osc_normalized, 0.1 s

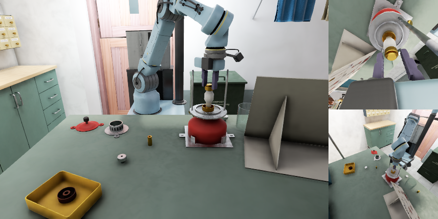R 493 295 203, 1 1 -100, -80 -60 -1, 36. Base. Camera 1184 180 405, -92 -7 -39, -6 100 -3

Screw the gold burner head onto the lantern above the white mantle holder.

[-0.019, 0.012, 0.001, -0.006, -0.004, 0.332, 0.03, 0.000, 0.000, 0.000]
